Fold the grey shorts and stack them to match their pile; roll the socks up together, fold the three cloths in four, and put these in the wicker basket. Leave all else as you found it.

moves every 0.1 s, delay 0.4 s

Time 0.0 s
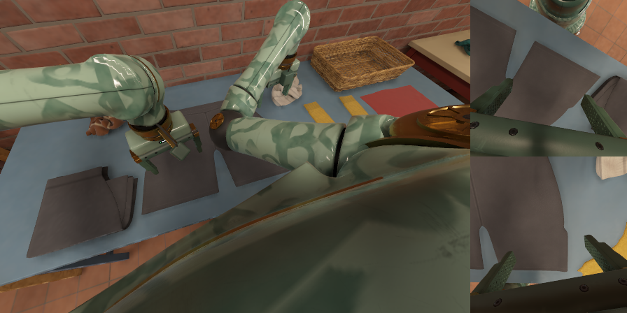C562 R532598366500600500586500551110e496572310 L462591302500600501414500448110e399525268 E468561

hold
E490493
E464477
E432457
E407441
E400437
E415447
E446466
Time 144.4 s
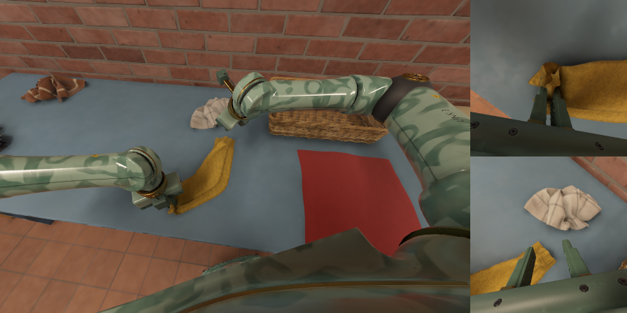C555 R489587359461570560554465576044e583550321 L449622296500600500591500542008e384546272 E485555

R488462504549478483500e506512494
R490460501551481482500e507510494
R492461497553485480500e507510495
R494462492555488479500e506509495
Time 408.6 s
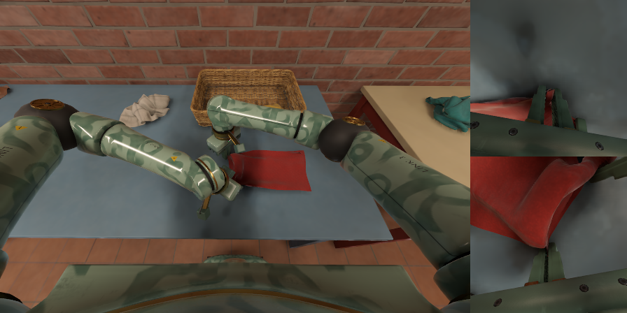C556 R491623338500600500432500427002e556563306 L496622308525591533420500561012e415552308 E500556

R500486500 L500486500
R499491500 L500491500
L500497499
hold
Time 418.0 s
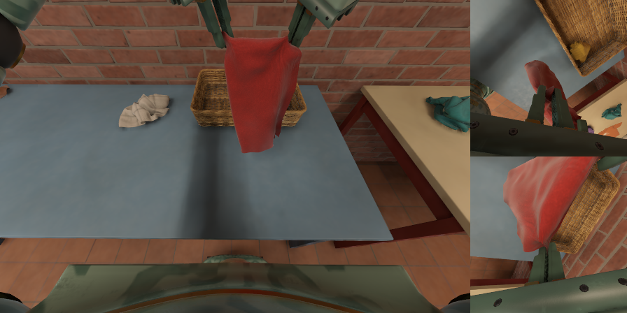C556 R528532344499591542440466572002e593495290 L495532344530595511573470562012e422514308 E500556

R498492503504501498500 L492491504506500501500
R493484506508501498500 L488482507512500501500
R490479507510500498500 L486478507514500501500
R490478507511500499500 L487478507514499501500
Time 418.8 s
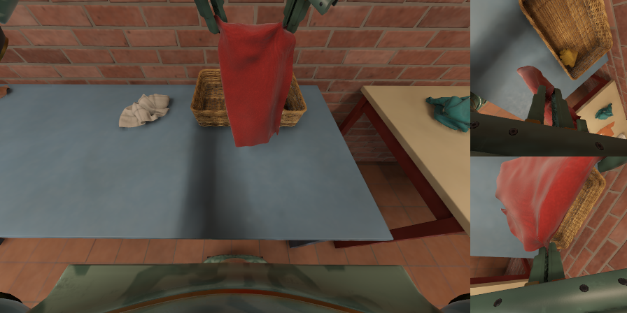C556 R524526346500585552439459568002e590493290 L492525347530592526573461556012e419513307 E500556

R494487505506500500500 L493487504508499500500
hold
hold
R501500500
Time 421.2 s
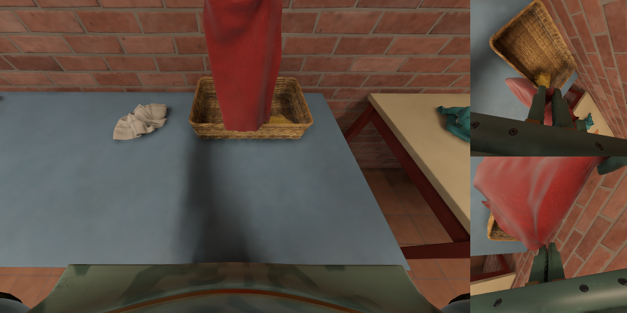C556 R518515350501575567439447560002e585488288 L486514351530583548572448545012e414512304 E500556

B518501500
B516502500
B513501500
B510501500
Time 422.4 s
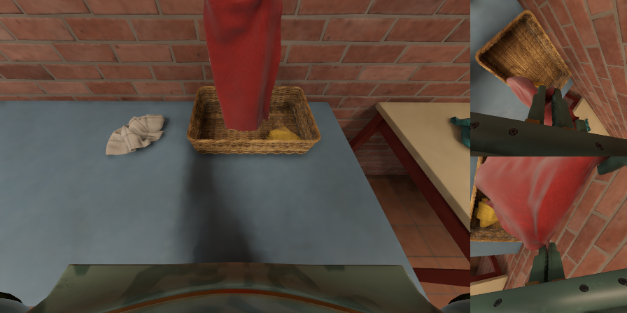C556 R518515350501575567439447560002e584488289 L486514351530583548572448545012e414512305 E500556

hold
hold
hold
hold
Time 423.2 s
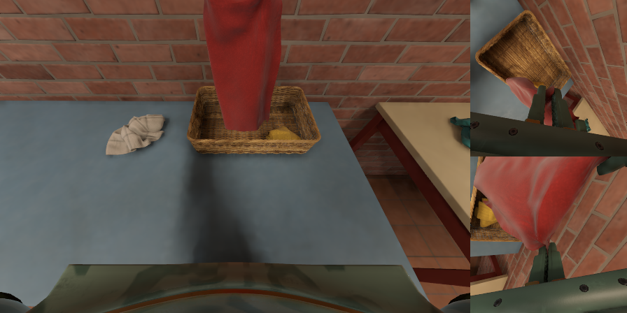C556 R518515350501575567439447560002e584488289 L486514351530583548572448545011e414512305 E500556

R503500528504500500500 L501500528504500500500
R502499525504500500500 L501500526505499500500
R502500525504500500500 L500499525505499501500
R502500525504500500500 L500500526505500501500
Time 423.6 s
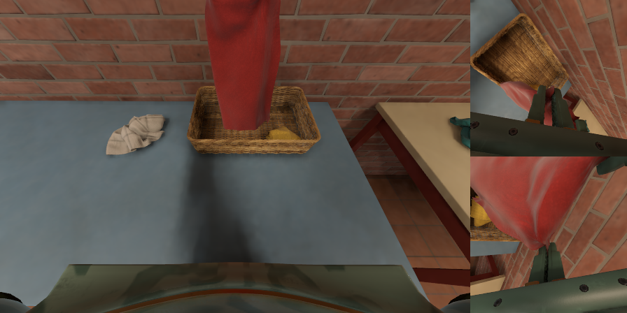C556 R519515357501574568440447559002e583489291 L487514357530582549572447544011e416513306 E500556

R502500525504500500500 L500501525505500500500
R501501524503500499500 L500501524505499500500
R501501522503500499500 L500500523504499500500
R501502522504500500500 L500502522504500500500
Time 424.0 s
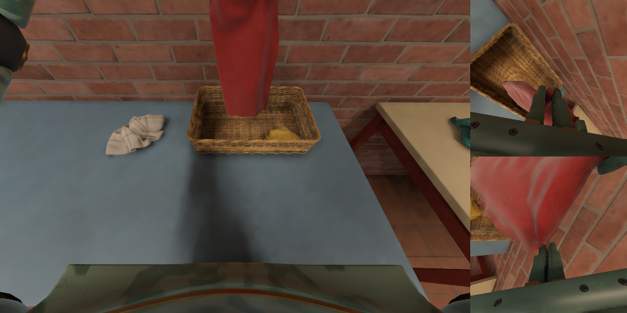C556 R520515368501570571439444556002e581494295 L487515368530579554573445541012e422516309 E500556

R501503522504500500500 L499503522505500500500
R501505521504500500500 L499506521505499500500
R500508520504500500500 L499508520504499500500
R500510520504501500500 L499510520504500500500
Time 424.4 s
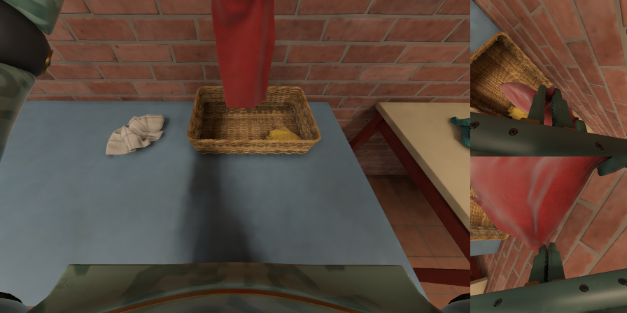C556 R520516378501567574439442554002e578498298 L488515379530576558572442538011e427518310 E500556

R501512520504501500500 L500511520505500500500
R500514519504500500500 L499514519505499500500
R500515518504500500500 L499516518504499500500
R501517517503500500500e495509505 L500517518504500500500
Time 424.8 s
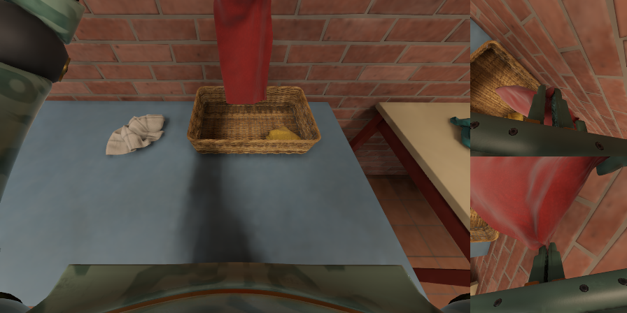C556 R520519387501564577439439551002e575502302 L488519388530572563572440534011e430521311 E500556

R501518517503500500500 L500518518505500500500
R500519517504500500500 L500518517505500500500
R500518515504500500500 L499519515504500501500
R501511509 L499511509
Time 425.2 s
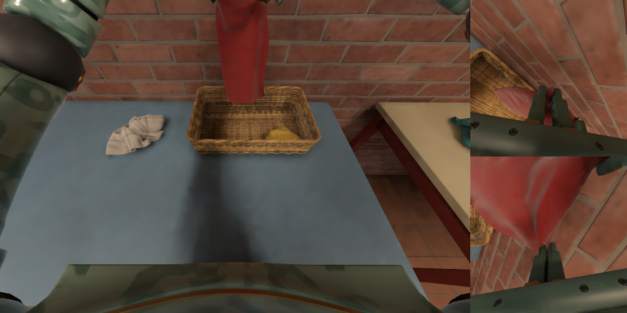C556 R521527397502560580439437548002e572508305 L488526397530568567572438531011e432526312 E500556

L500504502
hold
hold
R500500500 L499499500
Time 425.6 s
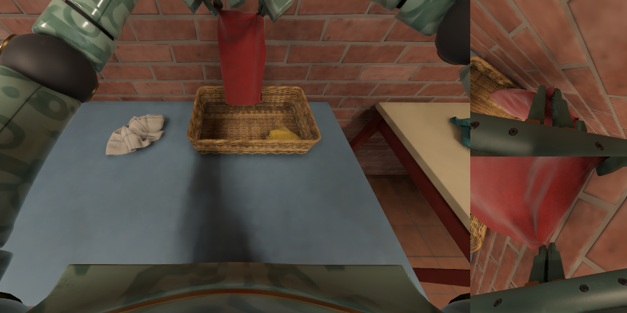C556 R521534403502556583439435546002e571512306 L488533403530565570573437527011e433530312 E500556

hold
hold
hold
hold
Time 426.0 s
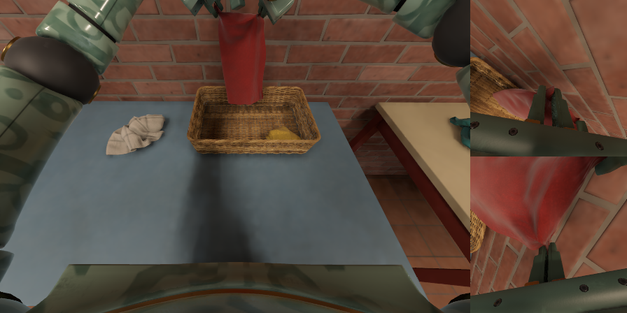C556 R521534403501556583439435545002e571513307 L488533404530564571573437527011e433531312 E500556

hold
hold
hold
hold
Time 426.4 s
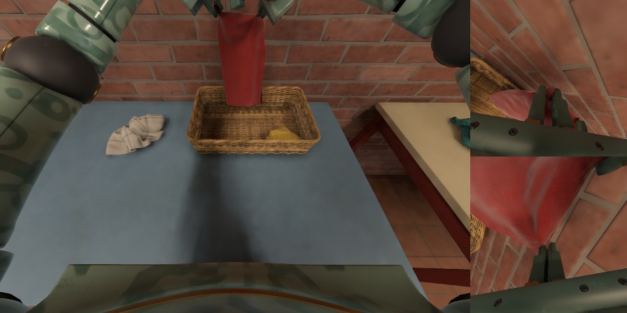C556 R521534403501556583439435545002e570513307 L488533404530564571573437527011e433531312 E500556

hold
hold
hold
hold
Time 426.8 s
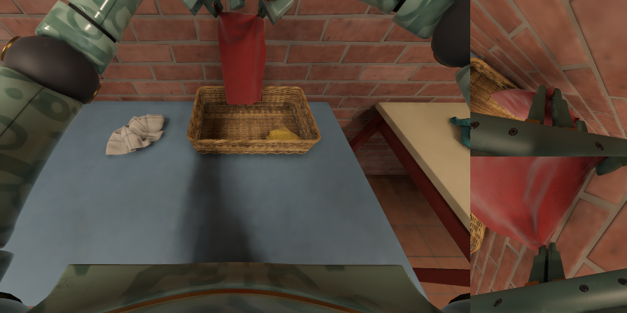C556 R521534403501556583439435545002e570513307 L488533404530564571573437527011e433531312 E500556

hold
hold
hold
hold
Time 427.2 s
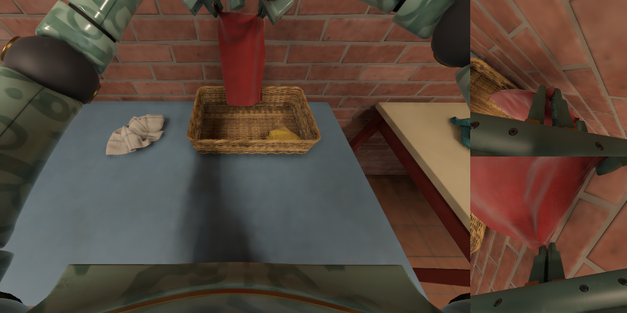C556 R521534403501556583439435545002e570513307 L488533404530564571573437527011e433531312 E500556

hold
hold
hold
hold
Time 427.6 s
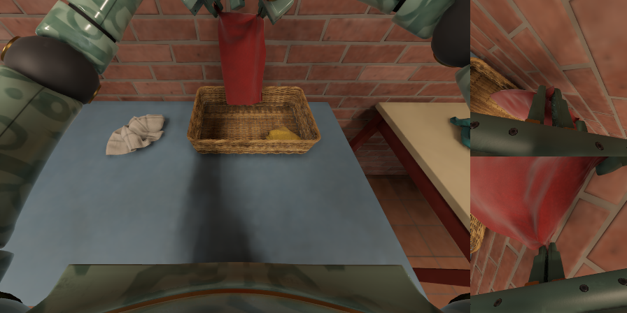C556 R521534403501556583439435545002e570513307 L488533404530564571573437527011e433531312 E500556

R497508499499500500500 L496507500
R494516500498500500500 L493516500499499500500
R492519501498500499500 L492520501497499500500
R493518501498500499500 L492518501497500500500
R495517499498500500500 L494516499498500500500
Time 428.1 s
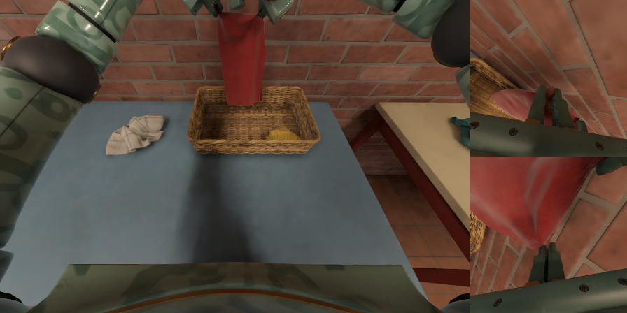C556 R521534403501556583439435545002e570514307 L488534404530564571573437527011e433531312 E500556

R496515499498500500500 L495516498498500500500
R497515499498500500500 L496515499498500500500
R498514498498500500500 L497514499497500500500
R500512495497500500500 L499512495497500500500
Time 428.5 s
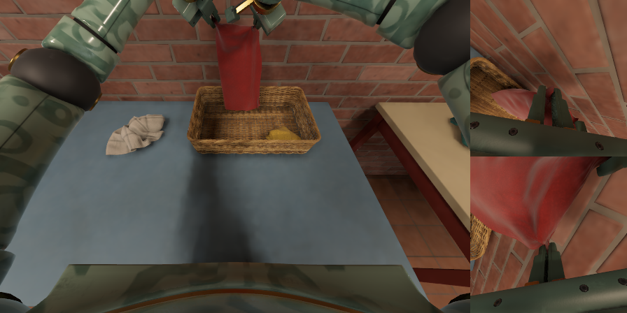C556 R518542404502559581439437547002e568517308 L485541404529566569572437529011e431535312 E500556

R501511491496500500500 L500511491497500500500
R501511486496500500500 L499511486497500501500
R500511482496500500500 L499511482497500501500
R501510480496501500500 L499510479497500500500
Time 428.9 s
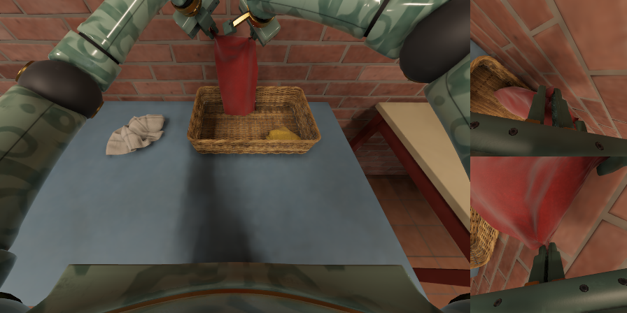C556 R516548403501561579439438549002e567520309 L484548404530569566572438531011e429538312 E500556

R501510479496501500500e509495498 L499511478496500500500
R501512478495500500500 L499512479496500500500
R501513478495500499500 L500513479495500500500
R501514478495500499500 L500514478495500501500
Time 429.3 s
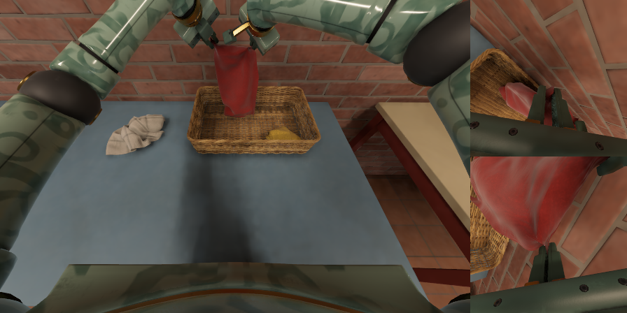C556 R516554398501565576439440552002e570521309 L484553399529571564573440534011e426542311 E500556

R501515478494500500500 L499515477495500501500
R501516477494500500500 L499516477495500500500
R501515477494500499500 L499516477495500500500
R501515477494500499500 L499516477495500501500
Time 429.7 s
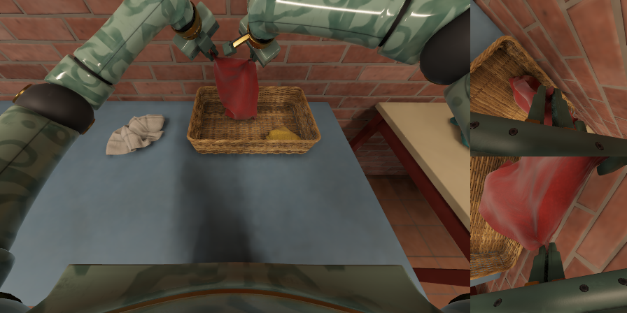C556 R516559389501570571439444556002e574520308 L483558390530575559572442537011e420546310 E500556

R501515477495501500500 L499514477495500501500
R501514477495501500500 L499514477495500500500
R501514478495500499500 L499514477495500500500
R501513479495500499500 L499513479495500501500
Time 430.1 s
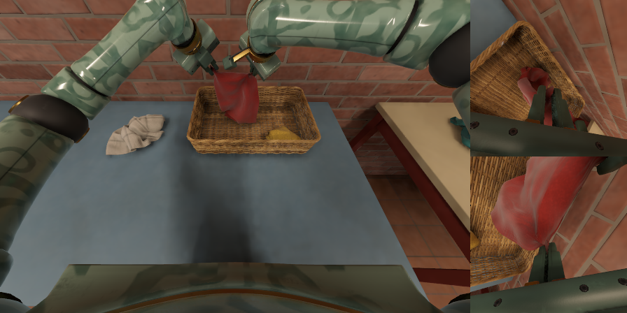C556 R516566380501576565439448560002e577520307 L483565381530579554572444541011e415550308 E500556

R501513479495500500500 L499513479495500501500
R502513479495500500500 L499513479495500500500
R502513479495500500500 L499512479495500500500
R501511479495500499500 L499511479495500501500
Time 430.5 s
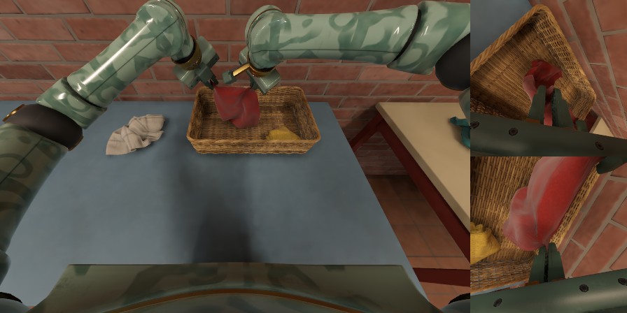C556 R516572371501580560439453564002e580521306 L483572371530582549572447544012e411553306 E500556

R501510480495501499500 L499510480495500501500
R501508481495501499500 L499509481495500501500
R501508481496500499500 L499507482496500500500
R501507482497500500500 L499506482497500500500
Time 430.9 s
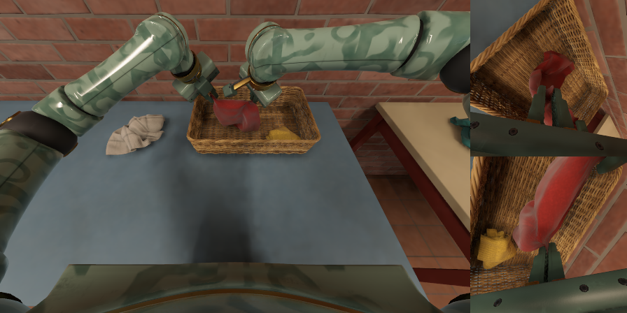C556 R516578362500584554440457567002e582522306 L483577362530585543572451548012e408555304 E500556

R501506483496500500500 L499506482497500501500
R501505483496500499500 L499506483496500501500
R501505485497500499500 L499504485
R501503490 L499502490498500500500
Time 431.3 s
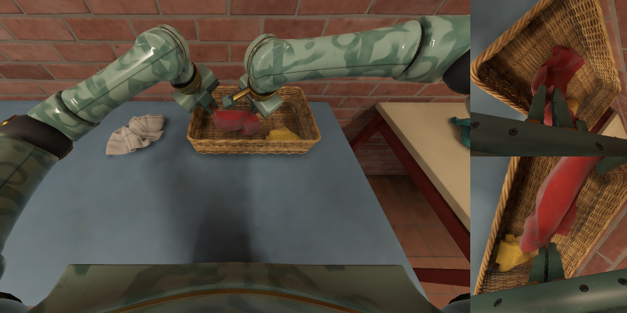C556 R515582354501587549440462570002e583522306 L483582354530588537573454551012e405556302 E500556

hold
hold
hold
R501491504 L499492504501499501500
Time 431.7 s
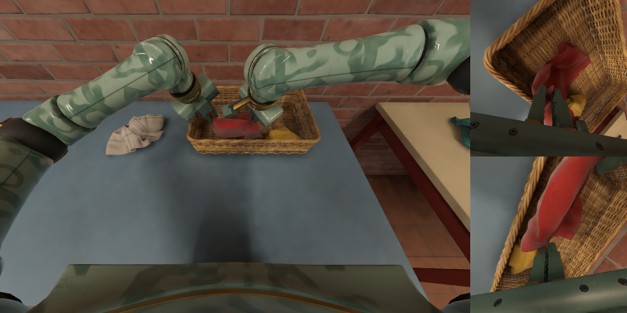C556 R515585347501589545440465571002e584522305 L483584347529590533573456553012e403557301 E500556

R501484508502500500500 L499484508502499501500
R501480510503500500500 L499479510503500501500
R501479510503500499500 L499478510503500500500
R501477510502500499500 L498477510503500500500
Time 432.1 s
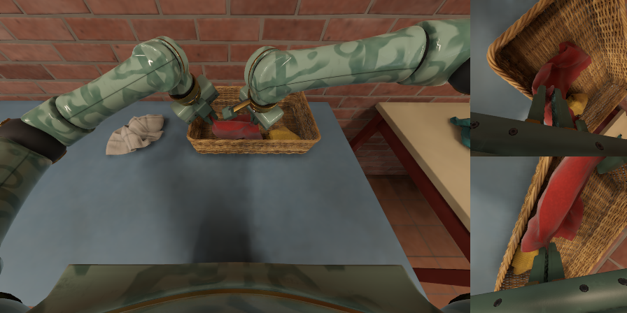C556 R515585346500590544440465572002e584522305 L483584346530590532573457553012e403557301 E500556

R500476510502500499500 L498476510
R501475509503500499500 L499475510503500501500
R501474509503500499500 L500474509
R501472510503501500500 L499472509503500500500
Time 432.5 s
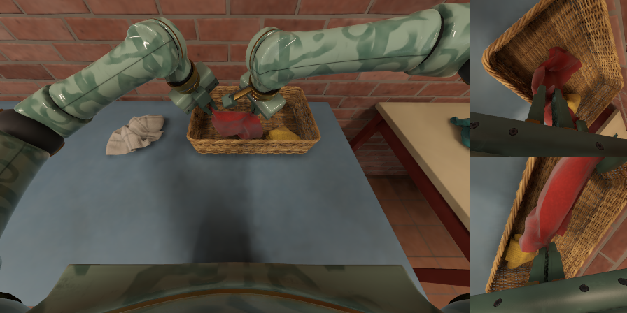C556 R515578350500588547440463570002e584519305 L483577350529589535573455552012e404552303 E500556

R501470511504501500500 L499470511503500500500
R501469511505500499500 L499468511503500500500
R501467511505500499500 L499466511
R501465510505500500500e498483494 L499465510503499501500
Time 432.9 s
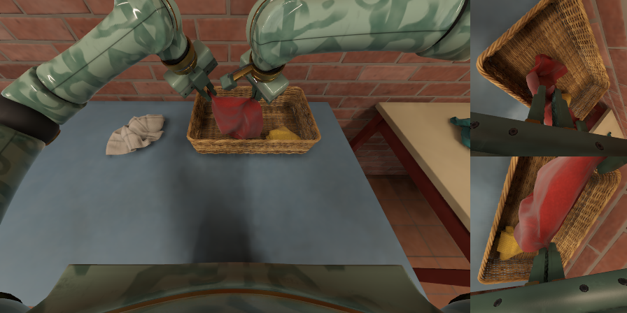C556 R515566354501587550439460569002e583513303 L483565355529588538573454551012e406545305 E500556

R501465509505500500500 L499465509503500501500
R501465507505500499500 L499465507503500500500
R501466505505500499500 L499466505503500500500
R501467503505500500500 L499466502
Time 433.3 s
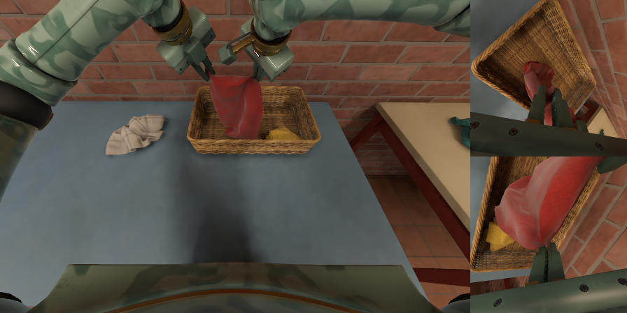C556 R515555358501584555440457567002e582509302 L483554359530586541573452549012e408539307 E500556

R501468501504500500500 L499467500502499500500
R501468499 L499468498
R500469497502500499500 L499469498502500501500
R501470496503500499500 L499469496
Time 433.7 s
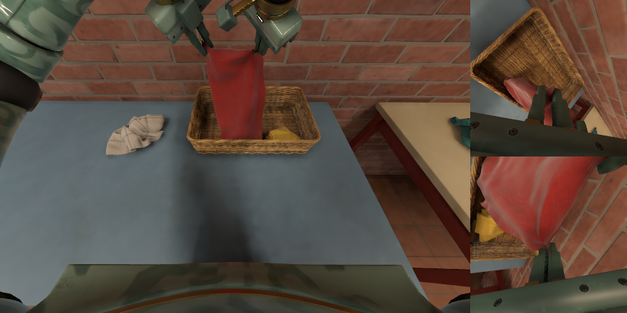C556 R515540361501580560439452564002e581502300 L483540362530585544573450547012e411530308 E500556

R501469495503501499500 L499469494e506483498
R501470493503501500500 L499469493502500500500e506483498
R501472492503500500500 L499472492
R501481494 L499482494
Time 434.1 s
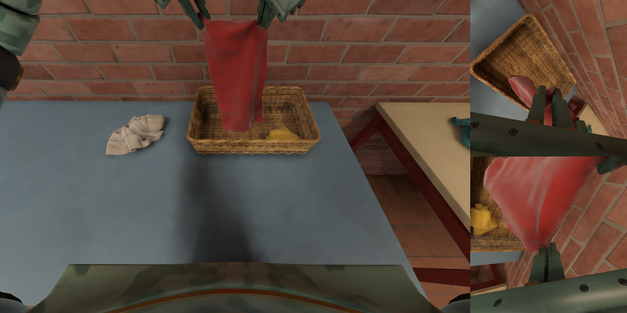C556 R515528361501577563439450562002e580497297 L483527362529584546572449546012e413521308 E500556

L499493497
hold
hold
hold
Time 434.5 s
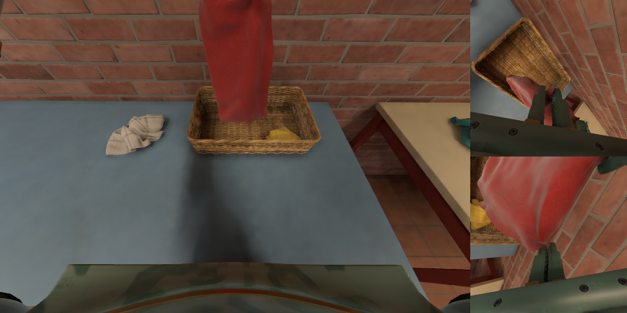C556 R515516359501574567440447560002e580491294 L483515359530583547573448545012e416514306 E500556

hold
hold
hold
B495500500
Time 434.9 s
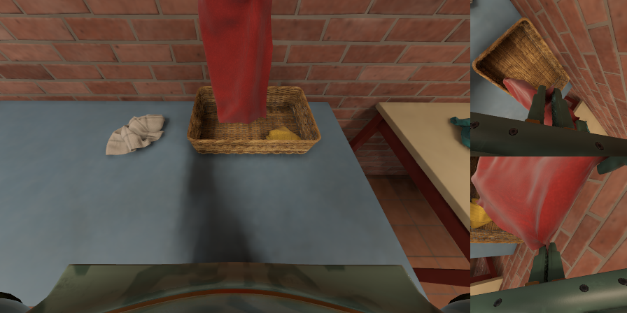C556 R515514358501574567439447559002e579491293 L483514359530583547573448545012e416513306 E500556

B483500500
B468500499
B455500499
B446499499
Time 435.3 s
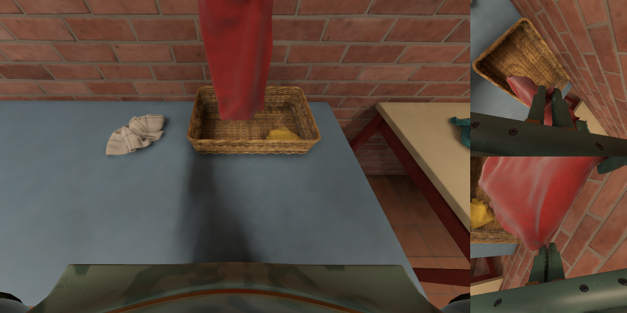C556 R515514358501574567439447559002e579491293 L483514359530583547573448545012e416513306 E500556

B443499499
B445500498
B451500498
B462499499
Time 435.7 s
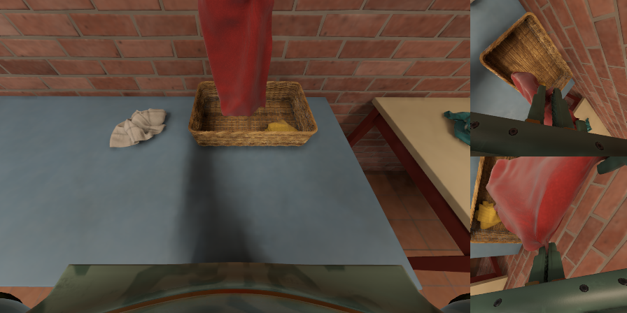C556 R515514358501574567439447559002e579490293 L483514359530583547573448545012e416513306 E500556

B476499500
hold
L499501504
hold
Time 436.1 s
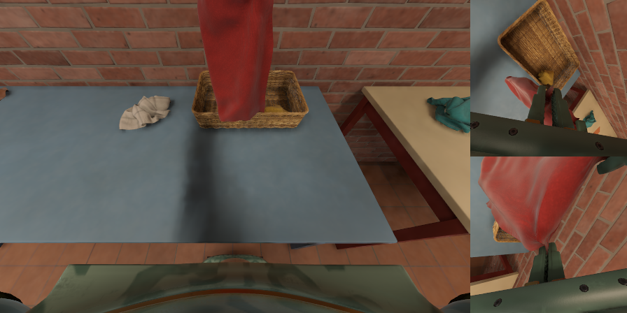C556 R515514358501574567439447559002e579491294 L483513359530583548573448545012e416513307 E500556

hold
hold
hold
hold
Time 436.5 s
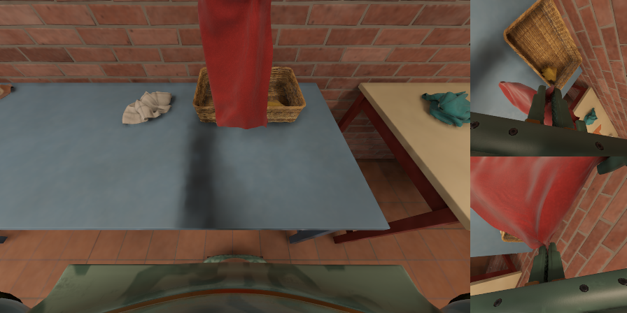C556 R515514358501574567439447559002e579491293 L483514359530583547573448545012e416513306 E500556

hold
hold
R500499499500500500500 L500499499500500500500
hold
